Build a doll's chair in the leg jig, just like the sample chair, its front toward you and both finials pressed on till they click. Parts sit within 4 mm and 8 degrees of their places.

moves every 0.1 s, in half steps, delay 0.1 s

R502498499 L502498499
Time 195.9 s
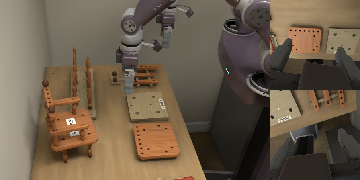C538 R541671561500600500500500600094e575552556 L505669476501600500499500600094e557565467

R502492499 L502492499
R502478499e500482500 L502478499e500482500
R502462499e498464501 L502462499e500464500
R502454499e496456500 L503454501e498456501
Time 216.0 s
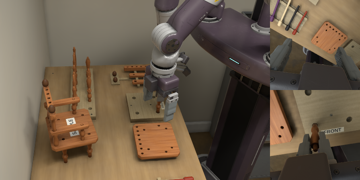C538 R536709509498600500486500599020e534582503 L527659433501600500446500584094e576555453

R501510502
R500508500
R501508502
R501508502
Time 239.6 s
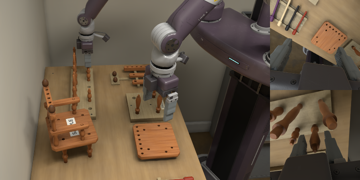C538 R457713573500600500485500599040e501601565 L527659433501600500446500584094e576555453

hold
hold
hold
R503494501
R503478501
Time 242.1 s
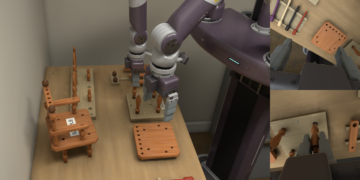C538 R511708530500600500485500599020e515580531 L527659433501600500446500584094e576555453

hold
hold
R501502502
R502506503
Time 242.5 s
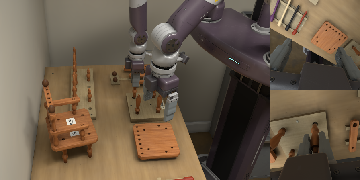C538 R511708531500600500485500599020e515580531 L527659433501600500446500584094e576555453

R502508503
R503508501
R503510501
R503510501
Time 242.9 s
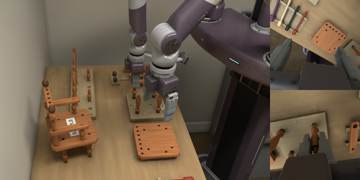C538 R511710531500600500485500599020e515582531 L527659433501600500446500584094e576555453

R502508499
R502508499
R503508501
R503508501
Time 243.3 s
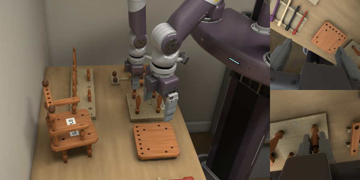C538 R511712531500600500485500599020e514584531 L527659433501600500446500584094e576555453

hold
hold
hold
R503498501500500500516 L505506502500508500496
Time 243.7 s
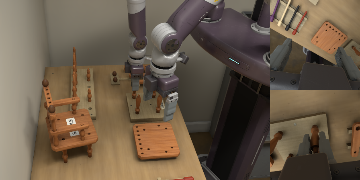C538 R511713531500600500485500599020e514585531 L527659433501600500446500584094e576555453

R503496501 L506516503500520500500
R503476501 L507528505500534500500
R502454499 L509538504500546500500
R502436499 L513544507501554502500
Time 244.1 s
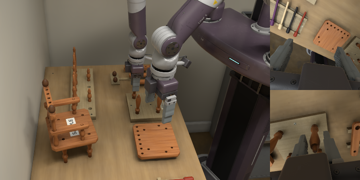C538 R511711531500600500485500599036e514584531 L527662434501600500457500590090e575557453

R503432498500496500540 L513548507499556503500
R509446488500484500540 L513550507498558501500
R515468473500468500524 L513550507500560500500
R521488459500450500500 L513550507500560500500
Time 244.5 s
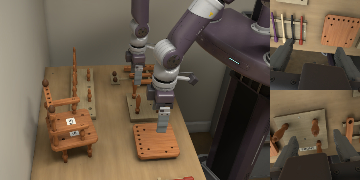C538 R512699530500600500481500598076e519572532 L530672435501600500497500600090e571561452

R524498448500436500500 L513550507501558502500
R530502442500428500500 L511550508501558502500
R532502441500426500500 L513548507498558501500
R532502441500426500500 L513548507498558501500
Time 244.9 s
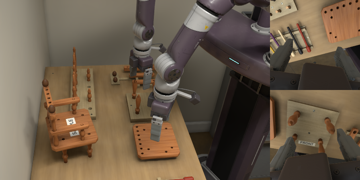C538 R516698519500600500442500581090e525571524 L532683437501600501539499592090e568568451

R533504443500426500500 L514550508498558501500
R533504443499426498500 L511550508501558502500
R532504441499426498500 L511548508501558502500
R531506444497428499500 L511552508500558500500
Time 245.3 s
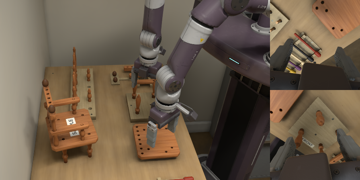C538 R522698507500600501408500540090e530571512 L534694438501600500574499567090e565575450

R527512451497436499500 L511554508498554501500
R524528461498448501500 L511556508499550503500
R517546472500462500500 L511558508499544503500
R510562485500480500500 L507558505498532501500
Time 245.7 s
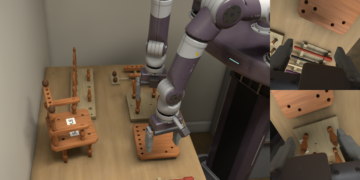C538 R527701496500600500400500494090e534574502 L536706439500600500594499533090e561583449

R504568495 L505552504500522500500
R501558502497500499500 L502540503500512500500
R501538502 L501524502
R501518502 L503512501
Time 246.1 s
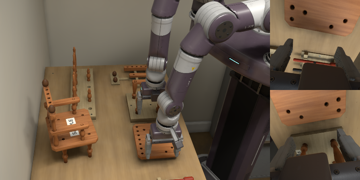C538 R528715494501600501401501485090e534587500 L537717440501600501599499515090e559593449

L503502501
hold
hold
hold
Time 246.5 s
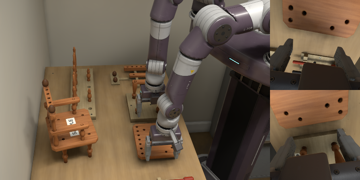C538 R528717494501600500401501485090e534590500 L537719440500600500599500515090e559595449

R501500502
hold
hold
L502496503
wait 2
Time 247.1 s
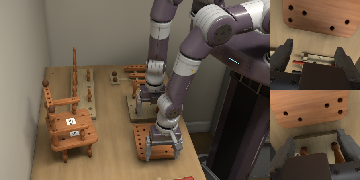C538 R528717494501600500401501485090e534590500 L537718440500600500599500515090e559595449

hold
R503512501 L505512504
R504528500 L507524508
R504536500 L505532509
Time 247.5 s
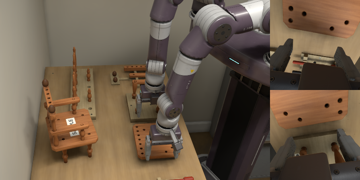C538 R528718494501600500401501485090e534591500 L537719440500600500599500515090e559595449

R503536498 L501532506
R503530501 L503528505
R502522499 L503520505
R503512496 L499510507
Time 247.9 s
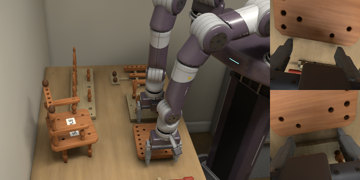C538 R528726493501600500401501485090e534599499 L538726442501600500599499515090e557601449

R503502489 L500502512
R503498489 L500498512
R503494489 L500494512
R502474487 L500476512
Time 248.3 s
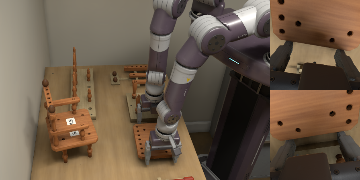C538 R529728492501600501401501485090e534600498 L538728443500600500599500515090e557603450

R500450488 L500452512501500502500
R499426487 L500428512
R502410487 L502412512
R502404487 L502404512
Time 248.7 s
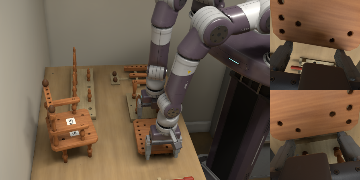C538 R529719492501600502401501486090e535592498 L537719443500600499599500515090e558595451

R501406490 L502406515
R501424502 L500424525
R499444514 L496442539
R495470532 L493466557
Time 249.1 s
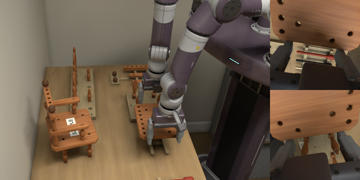C538 R528700493500600502401501485090e535573499 L537701444500600499599501515090e563578453

R491490546 L489486570
R490500556 L487496580
R487500571 L484498596
R484498582 L482496608
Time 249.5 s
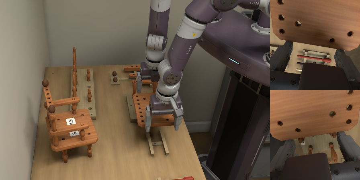C538 R526697504501600502401501485090e533570509 L535697454501600498599499515090e562575461

R481498590 L480496616
R480498589 L477496616
R481498586 L478496613
R481498581 L478496608
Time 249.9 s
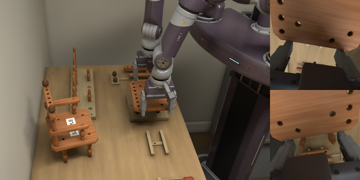C538 R523697524500600501401501485090e531570528 L531697475502600498599499516090e560576476

R485500568 L482500595
R489504550 L486504578
R495514528 L490512556
R498520508 L493516536
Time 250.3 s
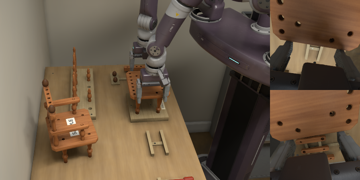C538 R519697542500600501401500484090e529570542 L528698491502600497599498516090e560579487

R502514495 L496512523
hold
L497496515
hold
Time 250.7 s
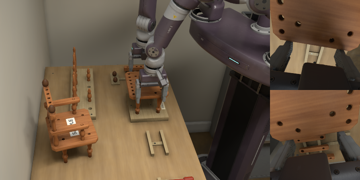C538 R518700544500600502401500484090e529574544 L527701494502600498599498516090e559581489

L497496515505504504500
R502502487496504500500 L494500515506504506500
R501506486495504503500 L493504513
R504508486 L495506512504504507500
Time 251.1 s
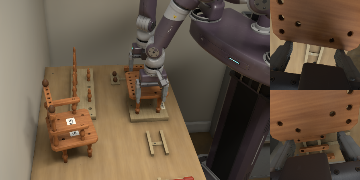C538 R518701544500600502401500485090e529574544 L527701494502600499599499516090e559582489

R504508486 L498506513
R502508487 L499506514
R502510487 L499506514
R502510487 L496506514
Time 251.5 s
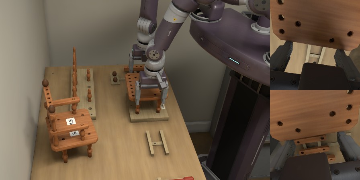C538 R519703544499600502401499485090e531576545 L527704494500600499599500515090e558583489

R502508487 L496506514
R502504487
hold
hold
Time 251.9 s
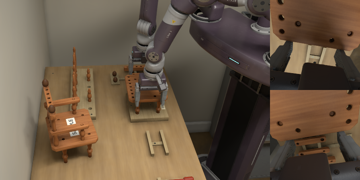C538 R519705544499600502401499485090e531578545 L527705494500600499599500515090e558585489

hold
R500498500496502497500 L500496500504502503500
R499494510 L501496490503502501500
R503478514 L504490486
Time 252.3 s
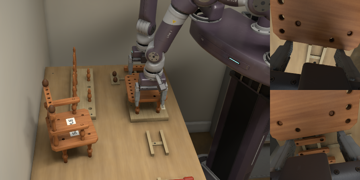C538 R518705545499600501401499486090e530578545 L527705494500600499599500515090e558585489

R501462511499502498460 L504480491
R495454503500512500460 L507464492
R485458497500524500460 L508456489
R466472489500542500479 L513458482
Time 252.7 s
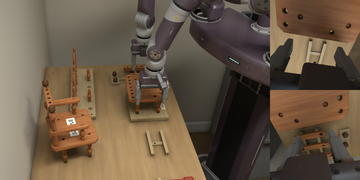C538 R517697546500600500400500492048e527571547 L527700492500600500599500514090e559581487

R454488480500556500500 L517464472
R448498476500564500500 L523474462
R450498475500562500500 L531482458
R454498480500556500500 L534486458
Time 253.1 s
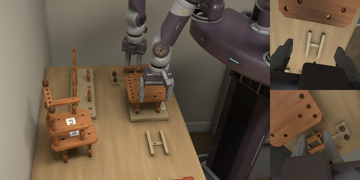C538 R507695543500600500405500531036e518568544 L531694486500600500599500514090e562574483

R461498483501546502500 L530486463
R466498484499542503500 L528488464
R465496483498542501500 L528488464
R456496479498552501500 L535486456
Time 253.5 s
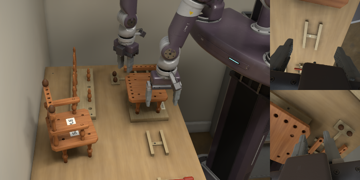C538 R499695539500600501421500562036e511568540 L537691478500600500599500514090e565569478

R444498474498564501500 L538482445
R437504469500570500500 L541482441
R429510466501570502500 L541484443
R420522462501560502500 L538486449
